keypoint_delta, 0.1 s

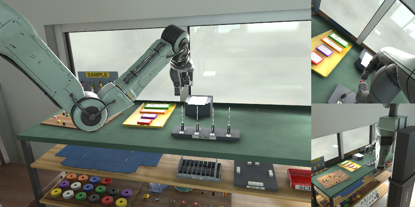R 75 297 960, 1 100 5, 29 -6 96, 0, tips 22 42 129, 25 69 131, 8 53 80, -14 50 71. Base. Camera 466, -2 32 95, 100 6 0

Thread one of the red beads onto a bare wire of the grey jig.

R504511502501500499501500499t500504498i500497499m500500500r500500500 B500500500
